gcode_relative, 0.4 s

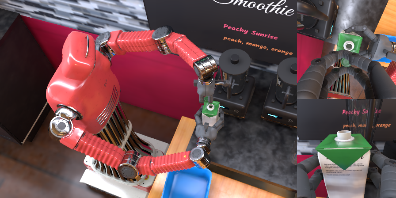R 623 91 179, -12 99 -10, 99 12 0, 60, tips 18 -40 146, 18 36 146, -18 36 146, -18 -40 146. L 604 88 300, 0 0 -100, 27 -96 0, 0, tips 20 -2 142, 18 -7 148, -18 -3 145, -18 6 146. Camera 908 -673 1757, -32 40 -86, 91 39 -15

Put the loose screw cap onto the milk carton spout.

T1 G91 G1 X-0.5 Y0.9 Z-5.7 A0.0 B0.0 C0.0 S45.1
T2 G91 G1 X-0.2 Y-0.4 Z0.1
T2 M100 (thumb) -0.1 1.0 1.3
